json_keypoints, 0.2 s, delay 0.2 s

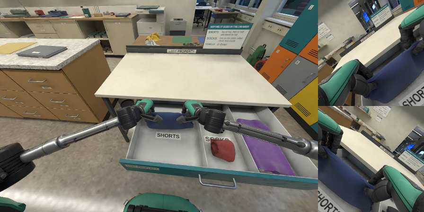R 531 -82 792, 26 14 -95, 94 19 29, 2, tips 21 33 124, 21 51 126, 8 49 125, -13 47 121, -28 88 110. L 524 90 793, 27 -12 -95, -95 12 -29, 3, tips 14 -33 125, 21 -51 126, 1 -51 126, -12 -46 121, -28 -49 109. Base. Head 6 36. Camera 172 9 1231, 68 8 -73, 10 -100 -2
{"right": {"points": [499.7, -98.7, 906.8, 521.2, -83.9, 789.1, 541.5, -79.6, 795.4], "thumb": [21.2, 33.3, 124.3], "index": [20.7, 50.9, 125.8], "middle": [8.1, 49.1, 125.0], "ring": [-12.5, 46.6, 121.3], "little": [-28.2, 87.8, 109.7]}, "left": {"points": [491.2, 104.9, 907.5, 513.4, 91.5, 789.7, 535.1, 88.7, 796.3], "thumb": [13.9, -33.1, 125.0], "index": [21.1, -51.2, 125.9], "middle": [1.4, -50.5, 126.4], "ring": [-12.3, -45.9, 121.0], "little": [-27.5, -48.8, 109.3]}, "base": [0.0, 0.0, 0.000], "head": [0.099, 0.620]}

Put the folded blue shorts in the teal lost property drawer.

{"right": {"points": [477.7, -98.8, 887.5, 498.2, -83.9, 769.8, 517.2, -80.0, 775.3], "thumb": [19.5, 70.1, 106.2], "index": [18.8, 28.1, 114.5], "middle": [5.1, 39.6, 119.5], "ring": [-12.5, 47.2, 121.6], "little": [-27.9, 88.4, 109.8]}, "left": {"points": [470.5, 105.6, 889.2, 492.4, 91.6, 771.6, 511.4, 88.9, 777.2], "thumb": [19.9, -74.2, 104.8], "index": [18.4, -26.8, 113.8], "middle": [5.5, -38.1, 119.7], "ring": [-11.4, -43.0, 119.6], "little": [-27.7, -49.0, 109.3]}, "head": [0.097, 0.621]}
